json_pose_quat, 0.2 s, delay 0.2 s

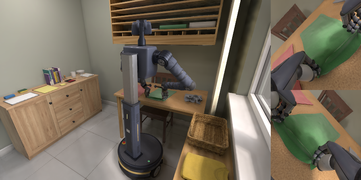R 349 -57 65, -10 -5 -99, 88 47 -11, 0, tips 16 44 124, 21 61 125, 3 55 128, -13 51 122, -28 53 109. L 302 139 65, -11 0 -99, -99 -7 11, 0, tips 14 -41 124, 22 -46 124, 3 -53 126, -13 -48 122, -28 -50 109. Base. Camera -895 -838 788, 66 65 -39, 69 -72 -3
{"right": {"position": [0.349, -0.057, 0.065], "rotation": [0.028, -0.513, -0.857, 0.047], "gripper": 0.000, "thumb": [0.016, 0.044, 0.124], "index": [0.021, 0.061, 0.125], "middle": [0.003, 0.055, 0.128], "ring": [-0.013, 0.051, 0.122], "little": [-0.028, 0.053, 0.109]}, "left": {"position": [0.302, 0.139, 0.065], "rotation": [0.038, 0.730, -0.681, -0.039], "gripper": 0.000, "thumb": [0.014, -0.041, 0.124], "index": [0.022, -0.046, 0.124], "middle": [0.003, -0.053, 0.126], "ring": [-0.013, -0.048, 0.122], "little": [-0.028, -0.050, 0.109]}, "base": [0.000, 0.000, 0.000]}

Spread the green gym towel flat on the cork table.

{"right": {"position": [0.344, -0.055, 0.063], "rotation": [-0.032, -0.512, -0.856, -0.059], "gripper": 0.055, "thumb": [0.015, 0.011, 0.124], "index": [0.021, 0.081, 0.125], "middle": [0.004, 0.081, 0.124], "ring": [-0.012, 0.080, 0.122], "little": [-0.028, 0.080, 0.110]}, "left": {"position": [0.298, 0.138, 0.062], "rotation": [-0.050, 0.730, -0.681, 0.044], "gripper": 0.050, "thumb": [0.015, -0.013, 0.124], "index": [0.021, -0.082, 0.124], "middle": [0.004, -0.079, 0.125], "ring": [-0.012, -0.080, 0.122], "little": [-0.029, -0.078, 0.110]}}
